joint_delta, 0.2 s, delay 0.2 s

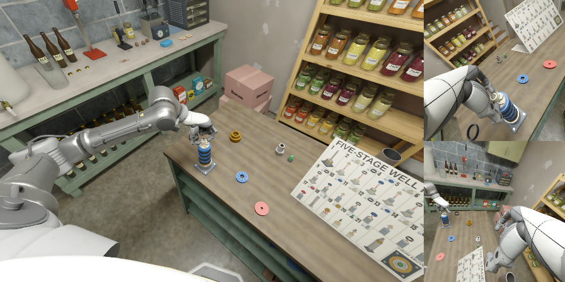R joints 109 96 -85 109 127 -63 10, 564 -338 548, -15 25 -96, 86 50 0, 38, tips 13 14 127, 17 88 129, 7 47 80, -11 43 71. L joints 29 54 -37 123 63 -64 12, 554 181 166, -10 -10 -99, -66 75 -1, 14, tips 16 -29 122, 18 -73 124, 7 -47 73, -11 -45 65. Torso joints 872. Base. Camera 130 21 707, 62 18 -76, 28 -96 0

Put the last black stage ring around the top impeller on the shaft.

R500500500500500500500501t500500500m500500500r500500499 L503502502503504497503501t500501500i500499500m500500507r500501505 B500500500
